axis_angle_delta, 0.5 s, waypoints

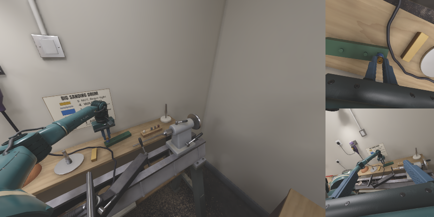R 313 -166 543, 38 90 -21, 89 -41 -18, 110. L 512 522 62, -1 2 -100, -85 52 2, 15. Base. Head 18 26. Camera 117 29 513, 86 28 -43, 31 -95 0

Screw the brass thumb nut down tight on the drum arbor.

right position: 0.0 0.0 0.0
left position: 0.0 0.0 -0.1; rotation: -0.02 0.01 -1.00 32.8; gripper: 0.0
base: 0.0 0.0 0.0
